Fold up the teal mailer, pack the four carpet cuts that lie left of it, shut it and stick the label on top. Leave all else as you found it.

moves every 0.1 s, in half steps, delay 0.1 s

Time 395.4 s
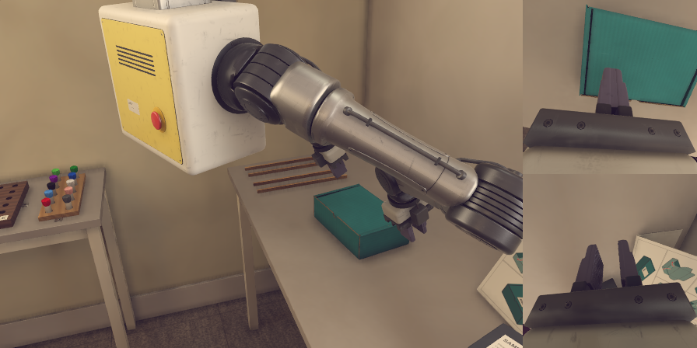C527 R578656475530593519584465541023e574587386 L548656555541590517539500408000e471596601

R493488373510498483500
R494494371509498481505
R500502372509496479500
R503508373511496477503
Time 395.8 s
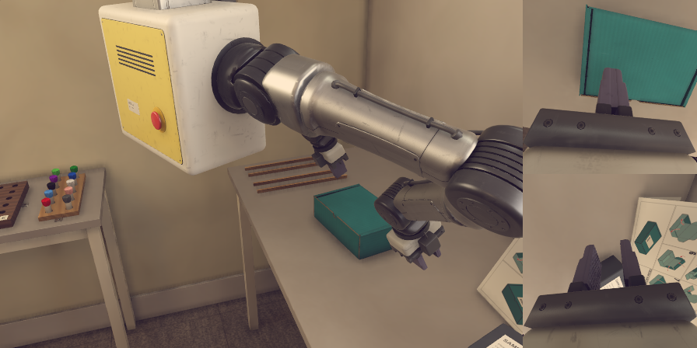C527 R576654444543587526577450539030e564565367 L548656555541590517539500408000e471596601

R505514373511496475500
R506518378511496475504
R507520379513496473500
R508518377513496473503
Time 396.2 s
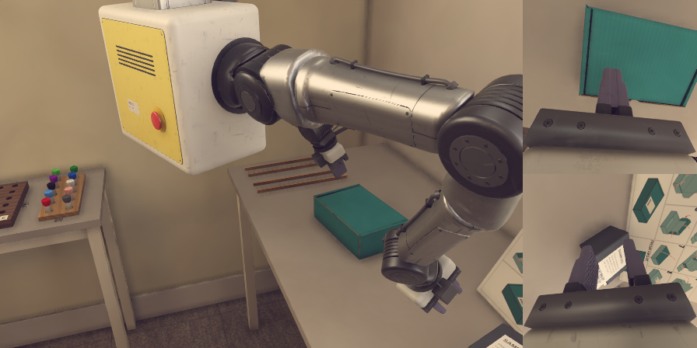C527 R576656421554577533568436537036e559551362 L548656555541590517539500408000e471596601

R507518375513496473500
R505518383514496475500
R503512424510498483500
R500504473
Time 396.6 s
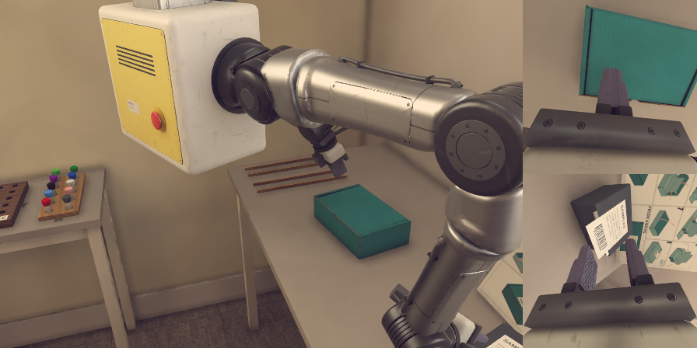C527 R578660391568560543551420531040e558552361 L548656555541590517539500408000e471596601

hold
hold
L500500500
hold
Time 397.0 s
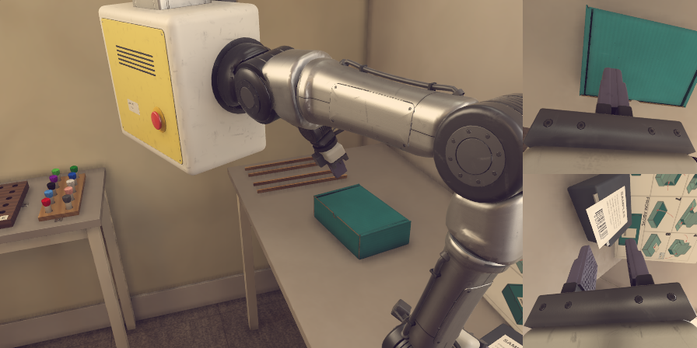C527 R578661387569557543549418530040e558554361 L548656555541590517539500408000e471596601

R504512502504500492495
R512534506514500475500
R517550510523498464491
R518550514525498460500
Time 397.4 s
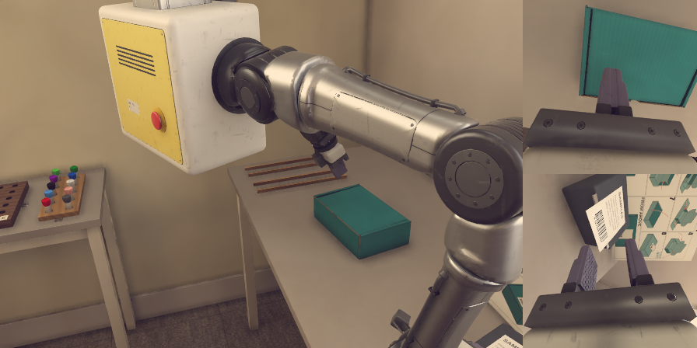C527 R579664388574550546542413526040e559561362 L548656555541590517539500408000e471596601

R520542515522500465486e501606529
R524534517518500470500e503584532
R531524520515500477496e499566526
R534516520510502483500e498546518
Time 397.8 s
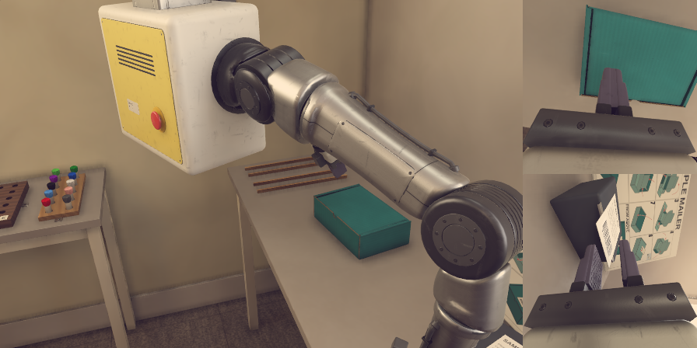C527 R584673391582521553518402511026e559583368 L548656555541590517539500408000e471595601

R526510516506502488478
R514504510
hold
hold
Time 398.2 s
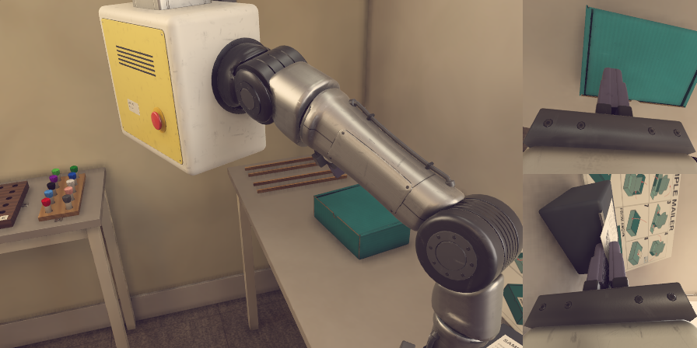C527 R589676394584510553508401506001e559590371 L548656555541590517539500408000e471596601

R498496497
R491488491498500504500
R483472487496500505500
R474458481
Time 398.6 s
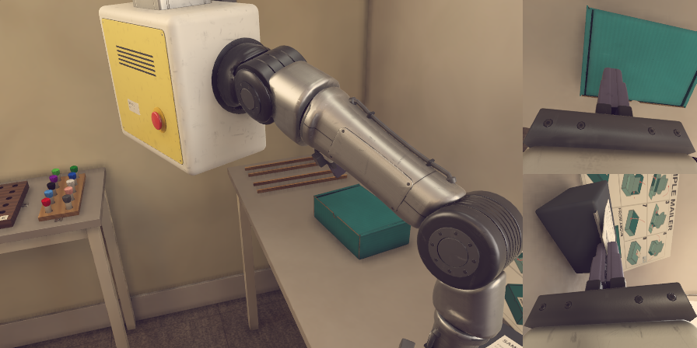C527 R589674394584510553509401506000e559588370 L548656556541590517539500408000e471596601

R473452483500500503500
R474450484500500503500
R479458488
R490478493
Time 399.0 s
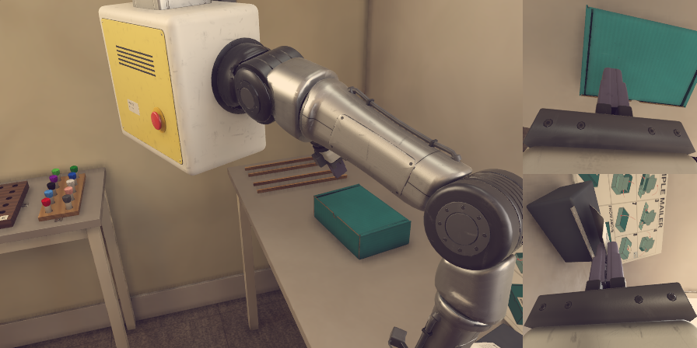C527 R582663390584514553512401507000e559578366 L548656555541590517539500408000e471596601

hold
hold
hold
R489498550
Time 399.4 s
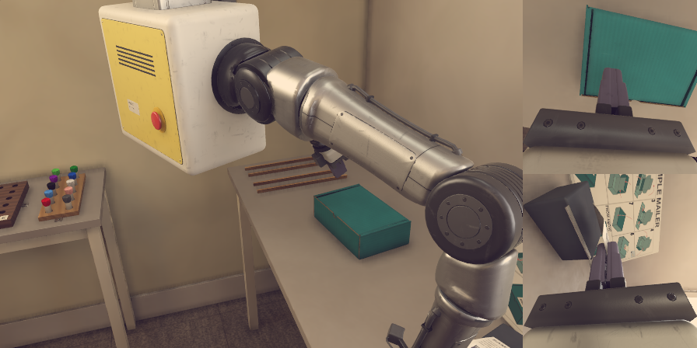C527 R582662390584514553512401507000e559575365 L548656555541590517539500408000e471596601

R478498600500502500500
R473498625500504500500
R475496623500504500500
R476494621500504500500
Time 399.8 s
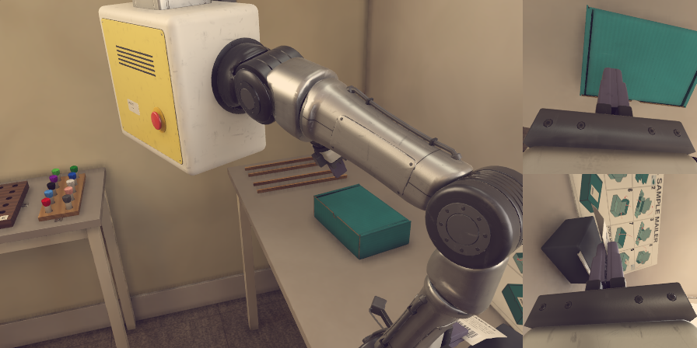C527 R577661409585514551512401507000e560578366 L548656555541590517539500408000e471596601

R474496619500504500500e511546529
R474496619500504500500e511554536
R474496622500504500500e511562543
R474496622500504500500
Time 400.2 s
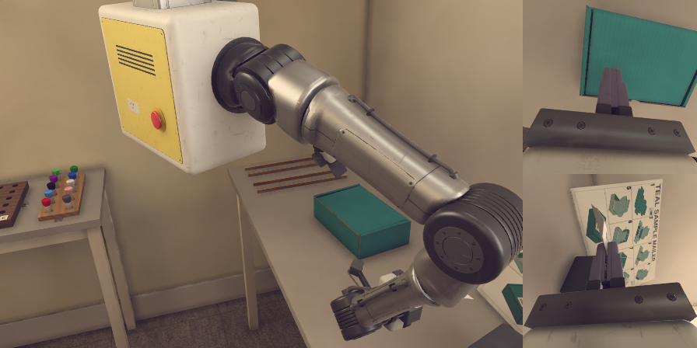C527 R573660432586514549512401507000e562587372 L548656555541590517539500408000e471595601

R473496620
R474496619500504500500
R474496619
R476496621500504500500e500574579
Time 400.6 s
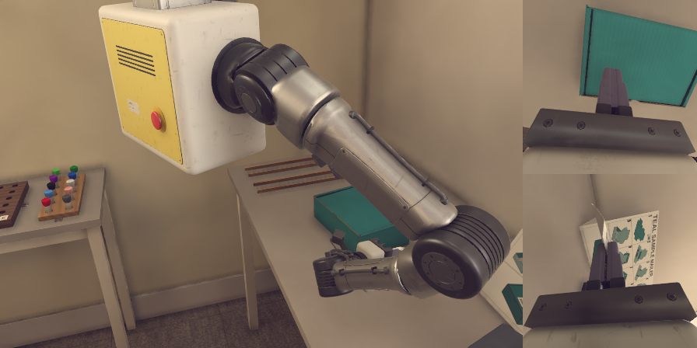C527 R567660457588514546512401507000e563602383 L548656555541590517539500408000e471595601

R476496621500504500500e498570590
R474498619500504500500e493568593
R473496620500504500500e487564598
R473496620501504502500e482558602
